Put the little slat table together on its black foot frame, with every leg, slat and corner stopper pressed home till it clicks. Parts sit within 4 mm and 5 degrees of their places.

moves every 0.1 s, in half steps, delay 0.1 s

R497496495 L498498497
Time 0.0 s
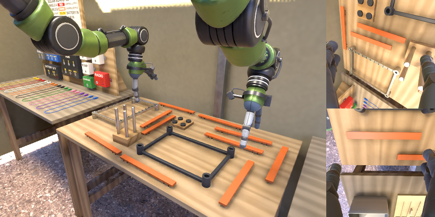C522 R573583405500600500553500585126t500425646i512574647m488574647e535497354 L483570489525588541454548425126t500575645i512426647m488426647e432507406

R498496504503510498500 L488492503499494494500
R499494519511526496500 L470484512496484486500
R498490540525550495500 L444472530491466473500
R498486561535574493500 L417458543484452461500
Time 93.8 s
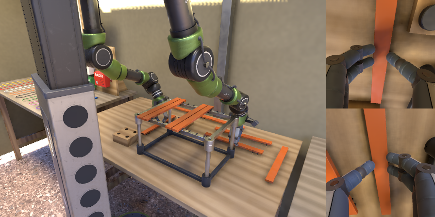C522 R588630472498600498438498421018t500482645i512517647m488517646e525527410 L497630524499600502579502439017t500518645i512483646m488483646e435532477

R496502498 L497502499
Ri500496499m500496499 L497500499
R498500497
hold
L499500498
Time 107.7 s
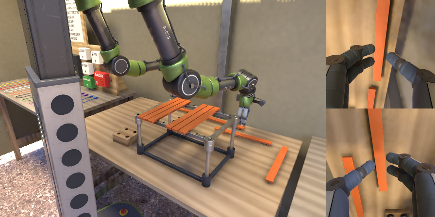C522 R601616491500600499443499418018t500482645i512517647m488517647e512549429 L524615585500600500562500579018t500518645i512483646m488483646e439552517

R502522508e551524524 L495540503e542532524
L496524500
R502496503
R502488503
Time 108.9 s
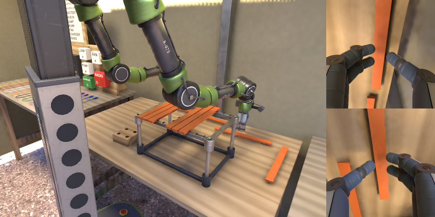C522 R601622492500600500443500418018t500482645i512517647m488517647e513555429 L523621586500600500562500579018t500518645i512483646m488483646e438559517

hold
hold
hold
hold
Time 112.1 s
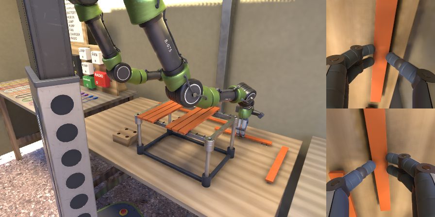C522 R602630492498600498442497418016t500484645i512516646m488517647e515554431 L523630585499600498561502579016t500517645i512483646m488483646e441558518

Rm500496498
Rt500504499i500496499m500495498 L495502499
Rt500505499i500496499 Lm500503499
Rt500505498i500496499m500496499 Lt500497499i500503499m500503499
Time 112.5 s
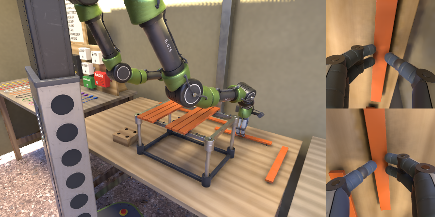C522 R601629492498600498442497418012t500485644i512514646m488514646e515554431 L523630585498600498561503579013t500515644i512485646m488485646e440558518

Rt500505498i500496499m500495499 Lt500496499i500504499m500504499
Rt500505498i500495498 Lt500496499m500504499
Rt500506498m500494498 Lt500495499i500504499m500504499
Rt500507497i500494498m500493498 Lt500494498m500505498
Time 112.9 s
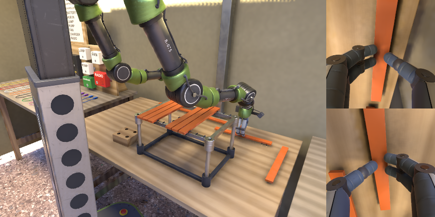C522 R601629492498600498442497418010t500486644i512514646m488514646e515554431 L523630585498600498561503579010t500514644i512486646m488486646e440558518

R510474510t500508497 L494502501i500505498
R510470510i500493497m500492497 L494500501t500493497i500506498m500506498
R508462509503498494500t500510496i500492497 L494488501t500492497m500507498
R507450508503496494500m500491497 L496474500500496500500t500491496i500507497m500507497
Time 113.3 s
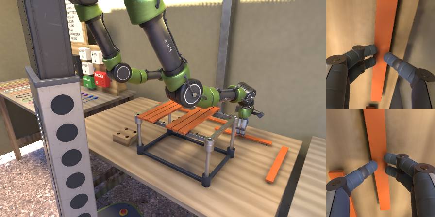C522 R601629492498600498442497418010t500486644i512514646m488514646e515554431 L523630585498600498561503579010t500513644i512486646m488486646e440558518

R505436501505480493500t500511495i500491496m500490496 L492458491501478497500t500490496i500508497m500508497
R509426495506462490500t500512495i500490496 L487452473501456495500m500509497
R513424483507436484500m500489496 L479458452501426490500t500489495i500509496m500509496
R518426476509416479500 L472470435504402486500
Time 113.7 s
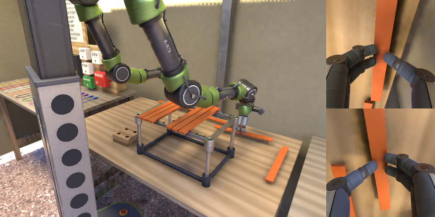C522 R601623490500600498452498412010t500486644i512514646m488513646e514555429 L522624583500600498550502586010t500513644i512486646m488486646e438559514

R519432468508404474500 L471478429503386482500
R519434468509398472500m500490496 L470482427501380478500i500509497
R516436468506396466500i500491496 L468486428498378473500
R513440467504396463500 L468488428495380471500m500509497
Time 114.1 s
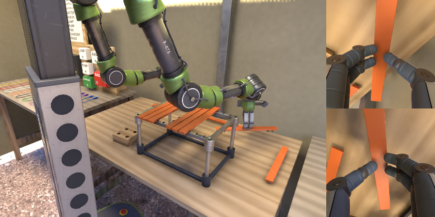C522 R603616485510599504501504400010t500486644i512514646m488513646e514556425 L519619572510599502494499600010t500513644i512486646m488486646e433562507

R507442464499396459500t500511495 L468488428491380468500
R505446460497398455500 L470488427486382464500
R500448456494400453500 L469488426482384460500
R498448453491402448500 L471486425480386456500
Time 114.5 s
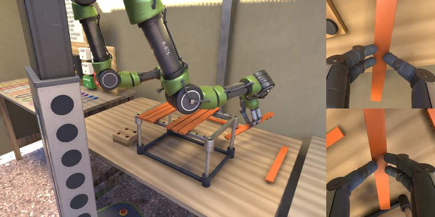C522 R605608479526596514554498416010t500486644i512514646m488513646e513557422 L515617560525596509436510576010t500513643i512486646m488486646e427563503

R492446449488402442500 L470484423474388455500
R490444446485404437500 L470480420470390452500
R484442444478406434500 L472474419464392449500
R480442440475408432500 L473468416459394449500
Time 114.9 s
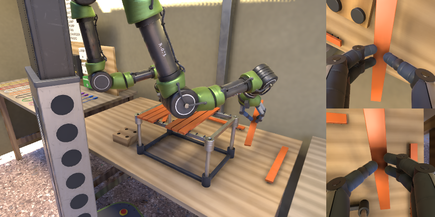C522 R605599471544586527584471454010t500486644i512514646m488513646e507559417 L511613549541589518410537524010t500513643i512486646m488486646e417564498

R475434441468410428500 L474458415453396451500
R470428436463412427500 L478446413447398452500
R467418434457414425500 L480432412441398458500
R462410430450414429500 L485418409435400463500
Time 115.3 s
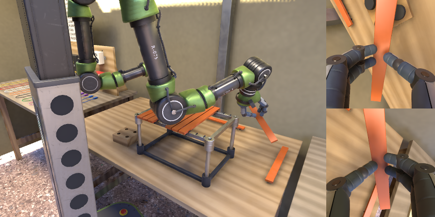C522 R602588461559571539576435503010t500486644i512514646m488513646e496562413 L509606536552582526427558465010t500513643i512486646m488486646e406564493

R455404429443414433500 L487404406432400474500
R447402429436414440500 L492394401430402483500
R440406431429414449500 L497388395430402494500
R433416435422416457500 L504388391431406505500
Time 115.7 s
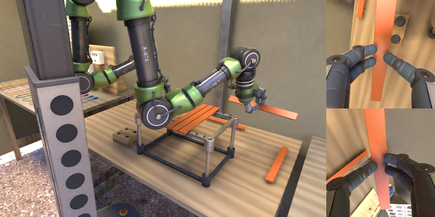C522 R596573450562562549536423552010t500486644i512514646m488513646e487564410 L507590521549583526468545417010t500513643i512486646m488486646e402564492

R423436443416416470500 L510398386435410515500
R415458452413416481500 L516412380440414520500
R407482463411414494500 L521432372445416525500
R402500471411414505500 L526450365452418525500
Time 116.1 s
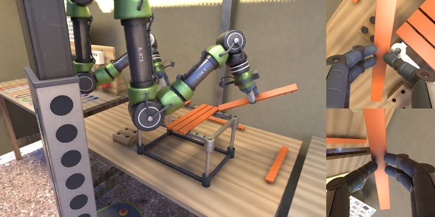C522 R584563441550574545492452587010t500486644i512514646m488513646e482564408 L509575504531593517513514402010t500513643i512486646m488486646e411564496

R397522478413412518500 L530474356458420527500
R393540483418412526500 L534496351467422526500
R391554487427412533500 L536518350472424523500
R395562489436418537500 L536530357480430521500
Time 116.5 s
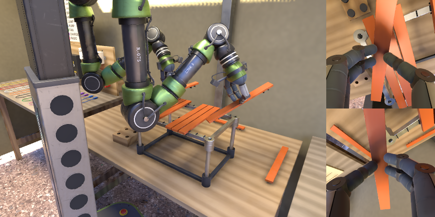C522 R568567437526593524452491587010t500486644i512514646m488513646e477564406 L513571482511599507553500415010t500513643i512486646m488486646e420564496

R410556492451430535500 L527534378486442515500
R430546494466448529500 L521530407490456510500
R453530499479468519500 L511520443494472506500
L505512469
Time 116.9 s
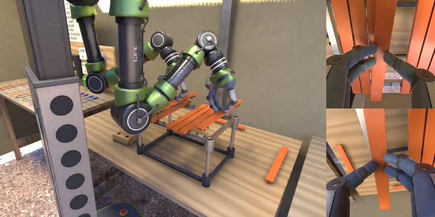C522 R555575434503600504424500565010t500486644i512514646m488513646e472564402 L518575464501600501577500436010t500513643i512486646m488486646e425564493

hold
hold
L498504501499500498500
hold
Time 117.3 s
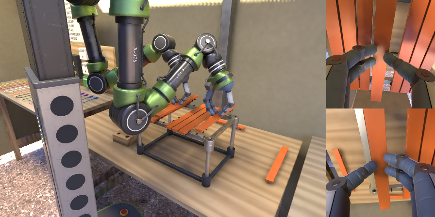C522 R554577434500600500421500562010t500486644i512514646m488513646e473564402 L519576461500600500579500439010t500513643i512486646m488486646e426563493

hold
hold
hold
R495504503
